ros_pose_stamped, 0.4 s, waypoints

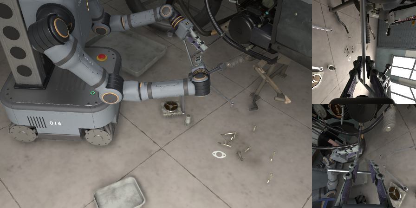R 584 37 303, 8 95 -30, 45 -31 -84, 30. L 593 141 306, 69 -62 -38, 27 -27 92, 9. Camera 441 -1080 1190, -3 70 -72, 100 5 1
right_pose: {position: {x: 0.5844, y: 0.0368, z: 0.3030}, orientation: {x: -0.790, y: -0.165, z: -0.171, w: 0.565}}
right_gripper: {position: 0.0300}
left_pose: {position: {x: 0.5929, y: 0.1406, z: 0.3056}, orientation: {x: 0.762, y: 0.330, z: 0.234, w: 0.506}}
left_gripper: {position: 0.0094}

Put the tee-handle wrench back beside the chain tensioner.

right_pose: {position: {x: 0.5844, y: 0.0369, z: 0.3031}, orientation: {x: -0.790, y: -0.165, z: -0.171, w: 0.565}}
left_pose: {position: {x: 0.5929, y: 0.1130, z: 0.2855}, orientation: {x: 0.742, y: 0.331, z: 0.267, w: 0.518}}
left_gripper: {position: 0.0003}
